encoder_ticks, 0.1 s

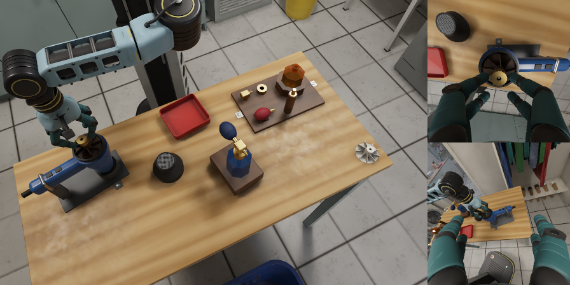R joints -6 61 42 133 100 -82 105, 415 -281 411, 58 56 -60, 44 -83 -34, 112, tips 19 -66 131, 19 66 131, -19 66 131, -19 -66 131. L joints 81 6 -83 72 -101 93 12, 500 -27 195, 0 0 -100, 61 -79 0, 31, tips 19 23 131, 19 -23 131, -19 -23 131, -19 23 131. Torso joints 822. Base. Camera 833 353 824, -46 -6 -89, -7 100 -4
1981,2744,2523,3556,3190,1121,3240,112,19,-66,131,19,66,131,-19,66,131,-19,-66,131,2964,2116,1104,2862,897,3103,2188,31,19,23,131,19,-23,131,-19,-23,131,-19,23,131,822,0,0,2048

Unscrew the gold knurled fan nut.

1981,2745,2522,3556,3190,1121,3241,112,19,-66,131,19,66,131,-19,66,131,-19,-66,131,2972,2147,1091,2897,917,3094,1778,30,19,23,131,19,-23,131,-19,-24,131,-19,23,131,821,0,0,2048
